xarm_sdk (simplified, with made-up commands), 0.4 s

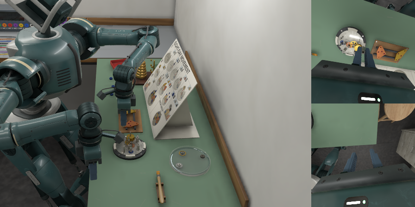R 400 -369 141, 0 0 -100, 56 -83 0, 40. L 366 -44 102, 0 0 -100, -43 90 0, 10. Base. Camera 808 -1096 935, -24 80 -55, 95 32 5
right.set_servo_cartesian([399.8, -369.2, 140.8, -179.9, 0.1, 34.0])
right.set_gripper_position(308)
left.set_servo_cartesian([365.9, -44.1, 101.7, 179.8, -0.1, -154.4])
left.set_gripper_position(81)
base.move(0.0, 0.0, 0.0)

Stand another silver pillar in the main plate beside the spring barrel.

right.set_servo_cartesian([399.8, -368.9, 141.3, -179.9, 0.1, 34.0])
left.set_servo_cartesian([365.0, -57.0, 80.0, 180.1, -0.1, -154.4])
left.set_gripper_position(1)
base.move(0.2, -0.1, 0.0)
